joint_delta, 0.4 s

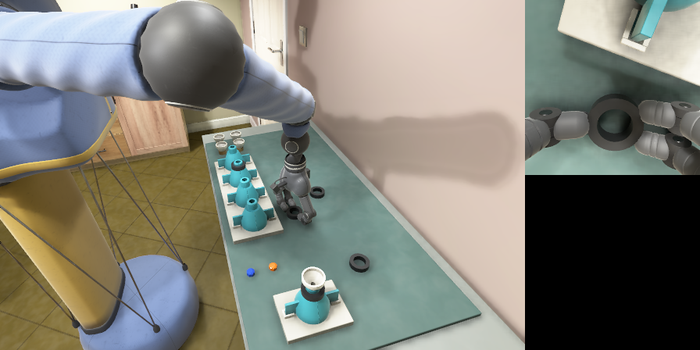R joints 96 40 -123 103 -61 -3 38, 724 -266 14, 0 0 -100, -39 92 0, 39, tips 0 -31 158, 15 31 159, -15 31 159. Torso joints 757. Base. Camera 551 -953 668, 9 81 -58, 99 -16 -6

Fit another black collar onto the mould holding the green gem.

R546514512535464525519485t500508498i500493498m500493498 T502 B500500500
